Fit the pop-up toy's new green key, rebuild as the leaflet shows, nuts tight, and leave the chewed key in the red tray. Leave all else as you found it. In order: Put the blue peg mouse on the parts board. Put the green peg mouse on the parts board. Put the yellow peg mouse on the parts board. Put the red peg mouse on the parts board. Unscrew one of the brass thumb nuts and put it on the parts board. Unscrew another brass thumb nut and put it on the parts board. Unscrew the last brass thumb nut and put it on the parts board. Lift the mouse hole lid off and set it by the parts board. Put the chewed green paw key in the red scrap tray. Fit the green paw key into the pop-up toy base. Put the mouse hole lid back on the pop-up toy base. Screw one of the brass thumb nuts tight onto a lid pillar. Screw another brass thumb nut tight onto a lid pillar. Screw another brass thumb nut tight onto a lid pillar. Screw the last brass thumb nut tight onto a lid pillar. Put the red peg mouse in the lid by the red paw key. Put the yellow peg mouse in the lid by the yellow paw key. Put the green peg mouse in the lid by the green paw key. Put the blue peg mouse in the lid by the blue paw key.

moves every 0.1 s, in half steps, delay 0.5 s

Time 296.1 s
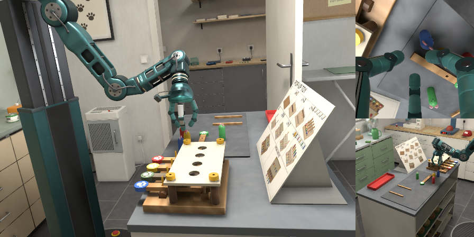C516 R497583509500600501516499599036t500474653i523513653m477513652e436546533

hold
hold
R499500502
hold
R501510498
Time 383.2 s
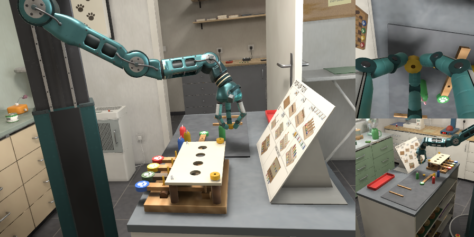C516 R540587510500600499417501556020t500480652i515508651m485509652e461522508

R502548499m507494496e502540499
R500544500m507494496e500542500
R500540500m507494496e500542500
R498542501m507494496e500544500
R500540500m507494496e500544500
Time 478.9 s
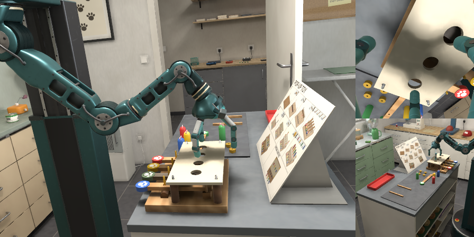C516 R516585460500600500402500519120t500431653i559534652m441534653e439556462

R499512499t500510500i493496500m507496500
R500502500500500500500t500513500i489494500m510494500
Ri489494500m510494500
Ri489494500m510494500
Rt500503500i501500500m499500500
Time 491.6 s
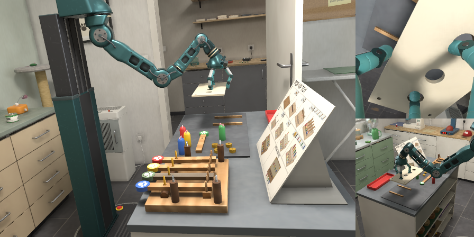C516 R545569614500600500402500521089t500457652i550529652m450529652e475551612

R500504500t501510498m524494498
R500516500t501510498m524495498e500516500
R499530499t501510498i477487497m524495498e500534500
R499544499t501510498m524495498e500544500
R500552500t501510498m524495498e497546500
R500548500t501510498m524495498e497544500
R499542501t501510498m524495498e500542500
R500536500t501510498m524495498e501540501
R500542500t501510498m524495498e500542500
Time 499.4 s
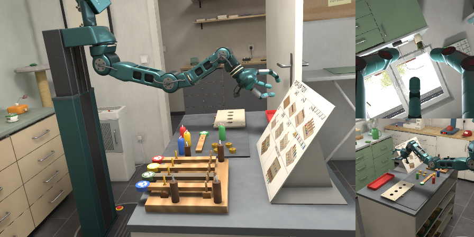C516 R592563549592539508528423557052t500466653i530517652m470517652e488552577

R457486404527550481500
R451488407525550480500
R447492408525548480500
R443494410525548480500
R437494413525548480500
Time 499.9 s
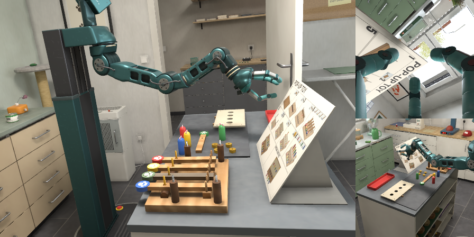C516 R586557522593526473532408521052t500465652i530517652m470517652e484551569

R433496417525550480500
R432500421524550479500
R427502426524548479500
R422506428524548479500
R418506430525550477500
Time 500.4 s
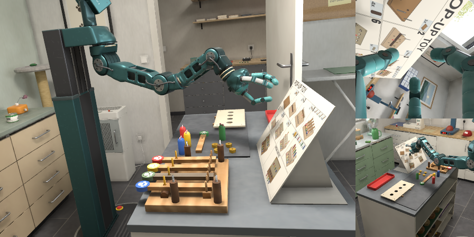C516 R573554496577521440517402486052t500465652i530517652m470517652e480550561

R416510434525552477500
R415510441525552477500
R411514445525554474500
R406514450525556474500
R404518455527556473500
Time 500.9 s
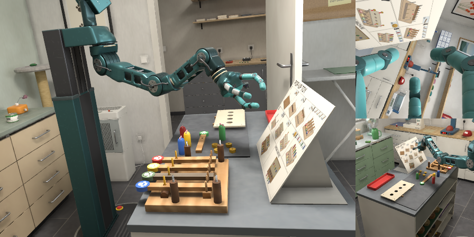C516 R553554475549526417486408464052t500465652i530517652m470517652e475550554

R405518462525556472500
R401522467525560469500
R398524472527564467500
R397526479528568463500
R398528487527570459500
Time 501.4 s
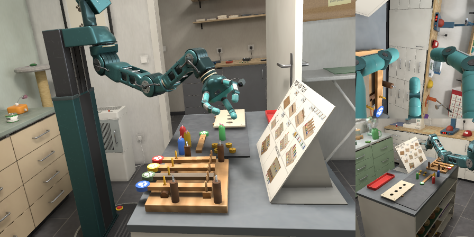C516 R529558459513539409448425460052t500465652i530517652m470517652e469548547

R398530492527574453500
R398530498525580446500
R404528506521582439500
R412526512518582433500
R422524513518582425500
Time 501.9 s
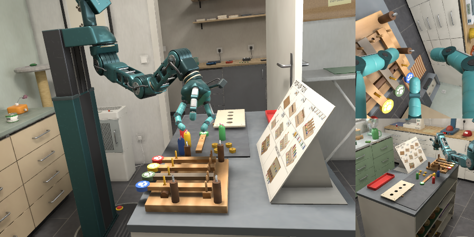C516 R501564451480562424413453485052t500465652i530517652m470517652e461548540

R435528512519578426500
R453552505536570446500
R469578497554556466500
R486590494547532487500
R496588499527512498500
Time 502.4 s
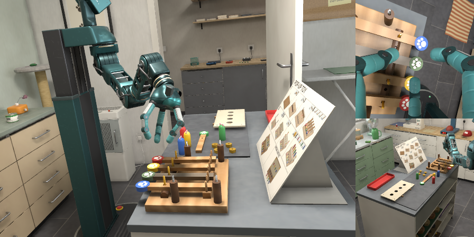C516 R476573452477587457411499545052t500465652i530517652m470517652e448557535

R503554503511502503500
R500518503
hold
hold
R506508500
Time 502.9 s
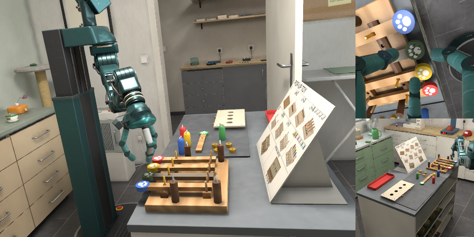C516 R465588454501600495452505588052t500465652i530517652m470517652e436557530

R510516501500498500500
R507524501
R501526501
R500526500
R500520500t500502500i498499500m502499500
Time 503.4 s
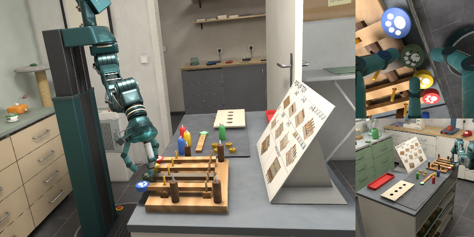C516 R465595454500600500453500588052t500465652i530517652m470517652e436557530

R500512500t500508500i493496500m507496500
Rt500504500i498499500m502499500
Rt500505499i493496498m507496498
Rt500510496i486492494m514492494
Rt500516494i479488491m521488491
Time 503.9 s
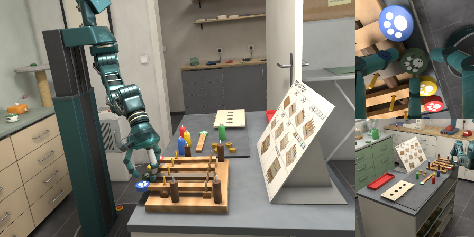C516 R466601454500600500452500588052t500465652i530517652m470517652e437558531

Rt500515494
hold
hold
R501474501
R501448501497500500500
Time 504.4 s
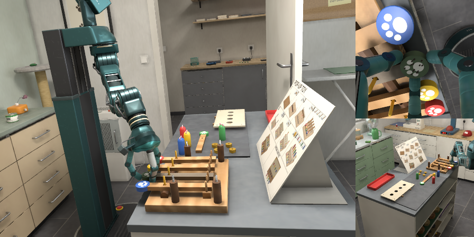C516 R466603454500600500452500588038t500472652i523513651m477513651e437559531

R500416500491500497500
R501400504486498494500
R510404513474496489500
R521422524465492485500
R531438537462488482500
R553456552467480482500
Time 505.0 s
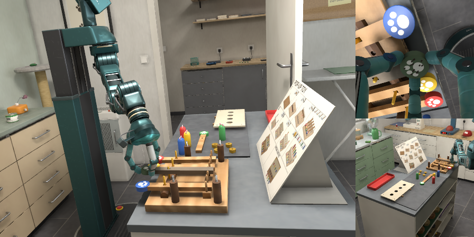C516 R466596454501600499452501588035t500473651i522513651m478513651e437558531

R575474566480472486500
R591488573500468497500
R594496573517468506500
R594500573523468508500
R591500573520468508500
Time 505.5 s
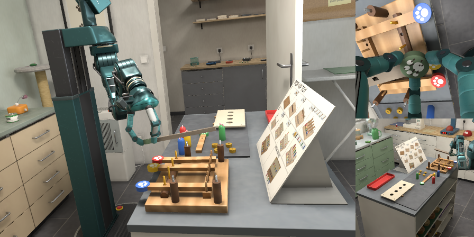C516 R472574459514595472448531580035t500473651i522513651m478513651e437567535

R591498576514468506500
R592498577509470503500
R591500576503470500500
R591500576500470497500
R590500574496470496500
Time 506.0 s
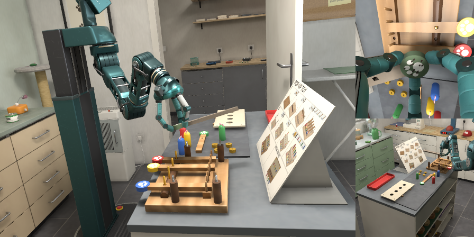C516 R495572479521596482428527564035t500473651i522513651m478513651e447569540

R591498576493470493500
R591500576491470492500
R590500577491470492500
R590500577489470492500
R590500574487472490500
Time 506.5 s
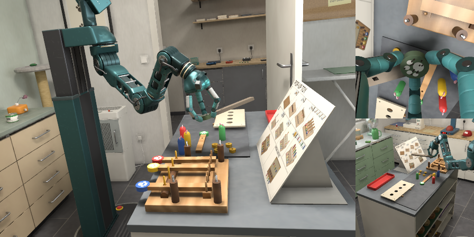C516 R520572499522597492413523543035t500473651i522513651m478513651e459565546

R591500576487472490500
R590498577486470492500
R590498577486470492500
R590500577486472492500
R591500576486472492500
